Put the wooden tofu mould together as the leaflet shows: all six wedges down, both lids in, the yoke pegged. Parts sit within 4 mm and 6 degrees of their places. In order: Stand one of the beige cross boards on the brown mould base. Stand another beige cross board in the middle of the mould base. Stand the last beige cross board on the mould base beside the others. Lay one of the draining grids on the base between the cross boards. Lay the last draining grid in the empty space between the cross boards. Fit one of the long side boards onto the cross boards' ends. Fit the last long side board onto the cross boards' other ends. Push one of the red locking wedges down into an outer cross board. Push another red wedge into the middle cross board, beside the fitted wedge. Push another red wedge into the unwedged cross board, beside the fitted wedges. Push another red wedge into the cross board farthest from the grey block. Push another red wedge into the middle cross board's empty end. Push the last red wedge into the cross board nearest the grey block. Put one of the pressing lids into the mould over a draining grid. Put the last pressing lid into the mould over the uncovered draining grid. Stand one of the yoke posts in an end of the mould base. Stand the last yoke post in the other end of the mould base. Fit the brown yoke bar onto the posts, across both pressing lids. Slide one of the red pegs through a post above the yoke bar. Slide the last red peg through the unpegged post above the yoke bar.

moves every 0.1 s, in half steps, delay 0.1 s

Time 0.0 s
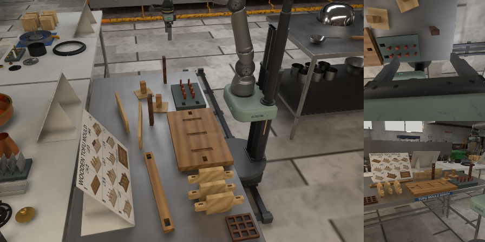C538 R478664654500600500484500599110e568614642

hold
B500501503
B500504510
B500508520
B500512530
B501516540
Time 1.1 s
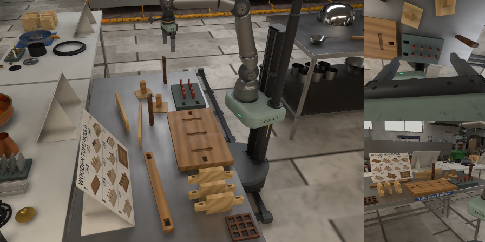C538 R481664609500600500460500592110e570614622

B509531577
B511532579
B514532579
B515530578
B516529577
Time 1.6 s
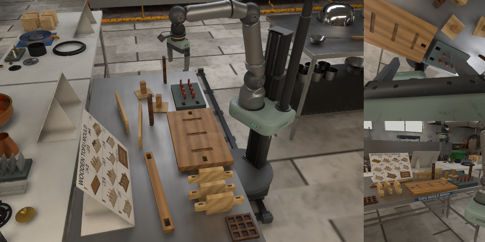C538 R495664556500600500435500576110e577614595

B517526574
B518523569
B517520563
B516518557
B515514550
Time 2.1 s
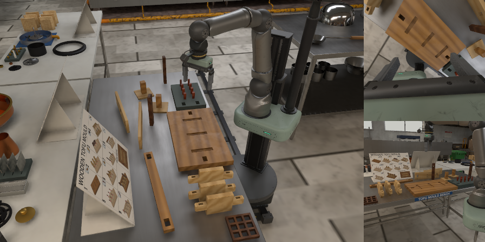C538 R516664513500600500417500556110e585614571

B512511541
B509508532
B507505522
B504503512
hold
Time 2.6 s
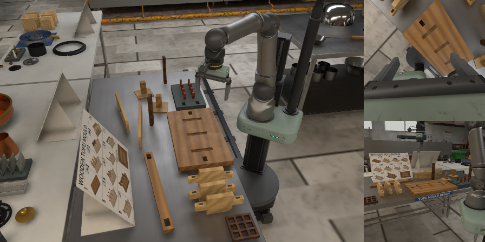C538 R528664494500600500411500545110e590614560

hold
hold
hold
hold
R499514484500504500500
R499532469500510500460
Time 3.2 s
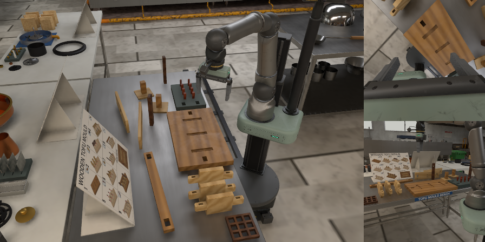C538 R528664494500600500411500545110e590614559

R498552450500520500460
R496562439500530500460
R495568431500538500469
R495568431500542500500
R498566433499544502500
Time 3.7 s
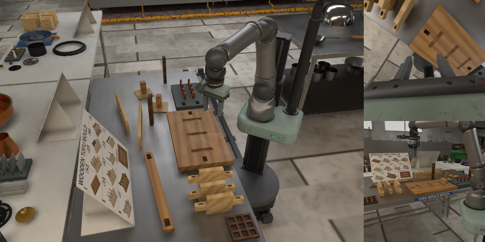C538 R527678480500600500423500564046e585618549

R497568435499544502500
R497568435500544500500
R496570436498546499500
R496572439497544500500
R497574442499540502500
